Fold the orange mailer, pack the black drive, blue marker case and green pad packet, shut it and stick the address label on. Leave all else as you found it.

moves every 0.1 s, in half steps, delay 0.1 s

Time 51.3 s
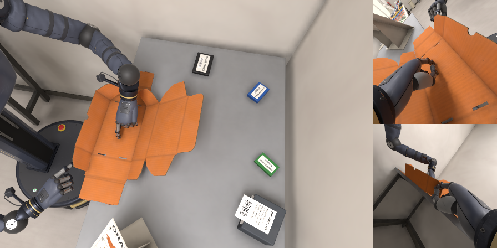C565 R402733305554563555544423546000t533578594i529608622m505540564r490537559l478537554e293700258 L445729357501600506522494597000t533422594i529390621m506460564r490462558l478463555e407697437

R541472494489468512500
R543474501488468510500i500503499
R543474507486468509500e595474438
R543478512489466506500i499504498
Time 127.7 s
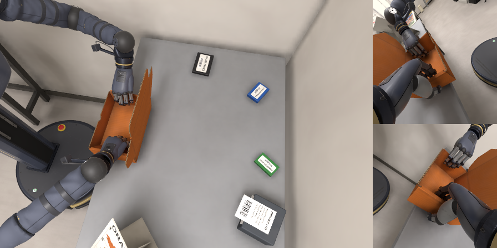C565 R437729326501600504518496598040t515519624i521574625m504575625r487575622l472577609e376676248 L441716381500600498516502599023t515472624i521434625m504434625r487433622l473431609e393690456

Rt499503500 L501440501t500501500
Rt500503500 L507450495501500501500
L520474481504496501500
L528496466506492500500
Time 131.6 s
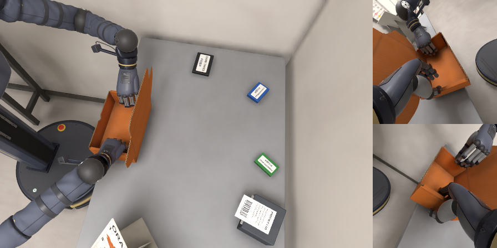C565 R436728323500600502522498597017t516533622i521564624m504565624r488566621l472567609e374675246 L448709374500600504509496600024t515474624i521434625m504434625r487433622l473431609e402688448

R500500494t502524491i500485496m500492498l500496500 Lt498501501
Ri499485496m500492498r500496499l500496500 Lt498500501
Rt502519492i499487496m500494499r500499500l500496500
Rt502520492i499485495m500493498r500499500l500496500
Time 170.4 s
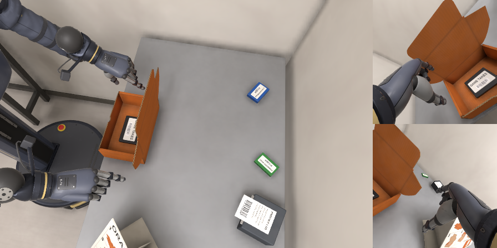C565 R444675287531595504594469511072t515487623i515606624m506544574r490540566l479539560e352656225 L455678378530595496412529536060t515505624i515402626m506457574r490460566l479461559e394703428

L510430575477514487500
L510438572480514487500
L505462545487508491500
hold
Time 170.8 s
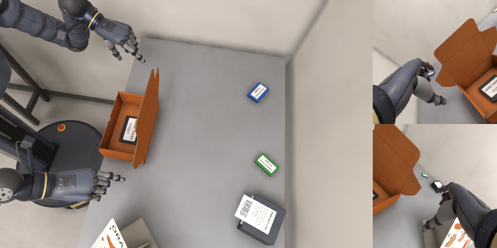C565 R444675287531595504594469512072t515487623i515606624m506544574r490540566l479539560e352656225 L456667390537591482417541539060t515505624i515402626m506457574r490460566l479461559e391701438

L500498500500500500500
hold
hold
hold
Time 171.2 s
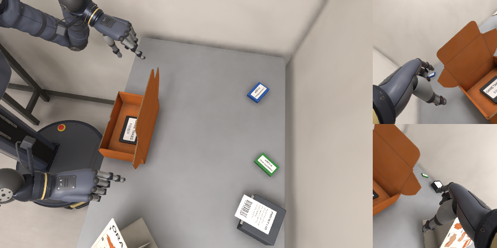C565 R444675287531595504594469511072t515487623i515606624m506544574r490540566l479539560e352656225 L456667389537591482418541539060t515505624i515402626m506457574r490460566l479461559e392701438

hold
R500498500
R500490500e500486500 L501490499e499490499
R500474500e499470499 L500474500e499474499
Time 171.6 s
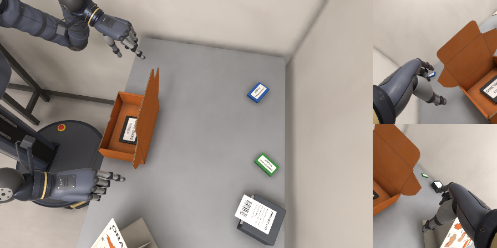C565 R444673287531595504594469511072t515487623i515606624m506544574r490540566l479539560e352655225 L456665389537591483417541539060t515505624i515402626m506457574r490460566l479461559e392700438

R499458499e499460499 L499460501e501460499
R497450500e503456500 L497450500e510454498
R499452501e503456500 L500450500e511454500
R500458500e501460501 L501458499e504458501
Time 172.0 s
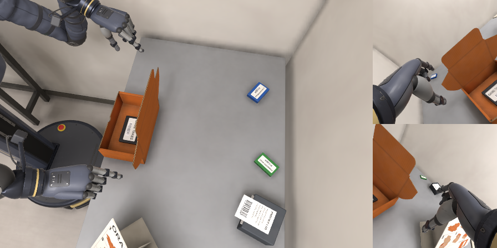C565 R444664287531595504594469511072t515487623i515606624m506544574r490540566l479539560e352646225 L456656389537591482418541539060t515505624i515402626m506457574r490460566l479461559e393691437

R500462500e500462500 L500462500e497462500
R500462500e500460500 L500460500e499460499
R500460500e500460500 L499460501e497460500
R500460500e500460500 L500460500e499460501
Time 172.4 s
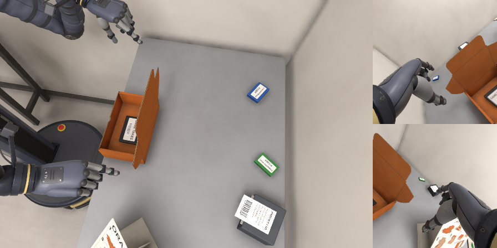C565 R444655287531595504594469511072t515487623i515606624m506544574r490540566l479539560e352637225 L456647389537591483417541539060t515505624i515402626m506457574r490460566l479461559e393682437

R500462500e500460500 L500462500e497462500
R500472500e497464500 L500472500e489468500
R500486500e497478500 Le487482502
L500498500
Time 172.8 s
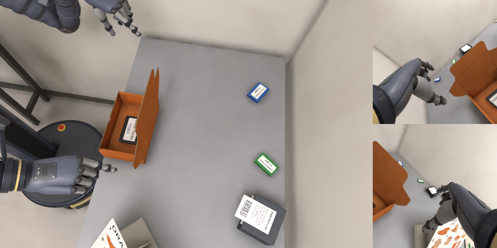C565 R444649287531595504594469512072t515487623i515606624m506544574r490540566l479539560e352630225 L456641389537591483417541539060t515505624i515402626m506457574r490460566l479461559e391676438

hold
hold
L500498500
hold
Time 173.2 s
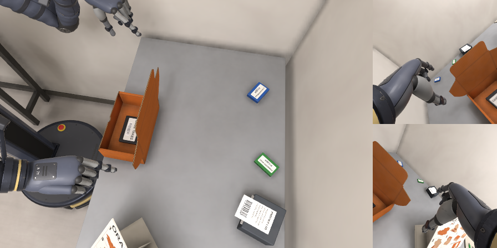C565 R444649287531595504594469511072t515487623i515606624m506544574r490540566l479539560e352630225 L456641389537591483417541539060t515505624i515402626m506457574r490460566l479461559e391676438

B504500502
B513500505
B525500510
B536500514
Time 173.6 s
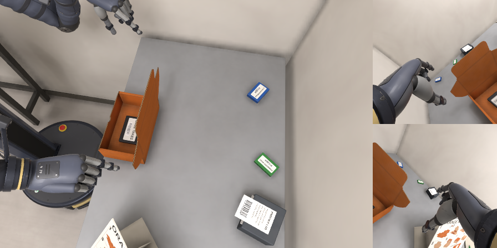C565 R449648288531595504594469513072t515487623i515606624m506544574r490540566l479539560e359630225 L460641391538591483417542537060t515505624i515402626m506457574r490460566l479461559e396676438

B546501518
B554501521
B560501523
R501500501 L500500503 B564501524
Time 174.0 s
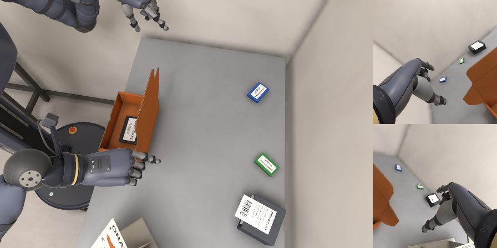C565 R477649293530595506593469519072t515487623i515606624m506544574r490540566l479539560e390630224 L481641395538591486415541532060t515505624i515402626m506457574r490460566l479461559e413676438

B565501526
B564501526
B561501526
B555501523
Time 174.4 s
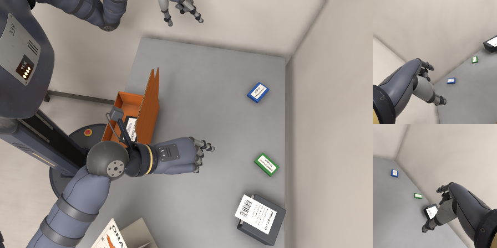C565 R510650300529595509592469526072t515487623i515606624m506544574r490540566l479539560e428630225 L506641403539591489412541526060t515505624i515402626m506457574r490460566l479461559e434676441

B547501520
B537501515
L494496497 B527501510
B515500505
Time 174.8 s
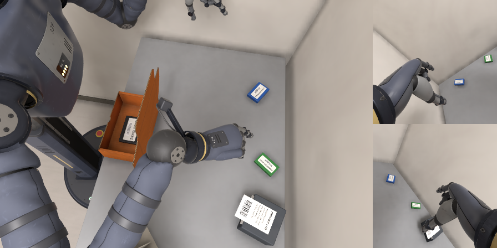C565 R531650307529595510590470531072t515487623i515606624m506544574r490540566l479539560e451630227 L521642410540591490411541521060t515505624i515402626m506457574r490460566l479461559e447676443

hold
hold
hold
L499500501
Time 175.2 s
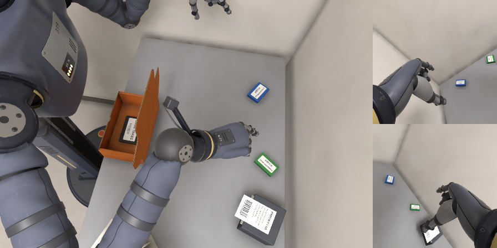C565 R530649307529595510590469531072t515487623i515606624m506544574r490540566l479539560e453630227 L520641409540591491411541521060t515505624i515402626m506457574r490460566l479461559e448676443

hold
R503502500
hold
hold
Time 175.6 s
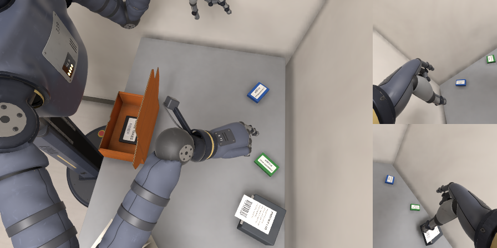C565 R530649307529595510590469531072t515487623i515606624m506544574r490540566l479539560e453630227 L521641410540591491411541521060t515505624i515402626m506457574r490460566l479461559e448676443

hold
hold
hold
hold
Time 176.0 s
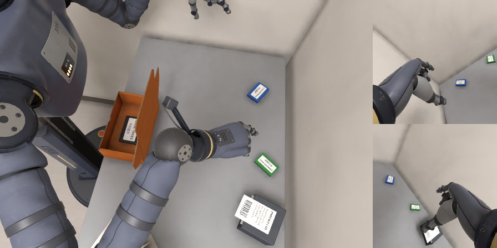C565 R530649307529595510590469531072t515487623i515606624m506544574r490540566l479539560e453630227 L521641410540591491411541521060t515505624i515402626m506457574r490460566l479461559e448676443

hold
hold
hold
hold
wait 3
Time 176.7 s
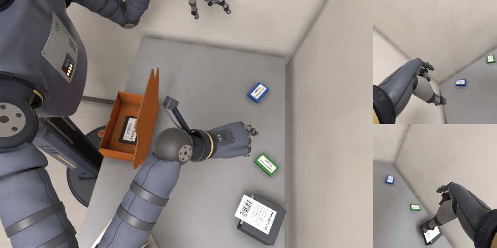C565 R530649307529595510590469531072t515487623i515606624m506544574r490540566l479539560e453630227 L521641410540591491411541521060t515505624i515402626m506457574r490460566l479461559e448676443

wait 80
R536526509492496506500t500503501i500494502 L528530490506506503500t500497500i500502500
R570554519485490513500t500511502i500484502 L555560482513510504500t500494500i500504500
R587568524482488516500t500511501 L569576482516512506500
R589568522481488515500t500512500i500494500 L569578482516514506500i500503500
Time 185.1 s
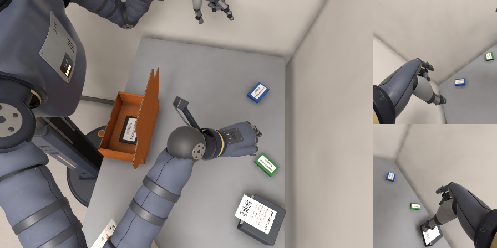C565 R542659310521598503590480538056t516497625i515591626m506544574r490540566l479539560e463634235 L530652407536593495411536529053t515499624i515406626m506457574r490460566l479461559e447676443

R581566521479488514500t500503499i500498499 L563576479516514506500t500494501i500504501m500500499l500499500
R576566518481486512500t500505500 L560574479516512504500t501500500i500501500m500499500
R573572516482486508500t500506500i500494500m500500499r500500499l500500499 L560572479516512504500t500496500i500502500
R571578514483486503500t500503500i499500500m500499500r500500499l500501500 L563574479514512505500t500493500i500506500m500500497r500500498l500500498
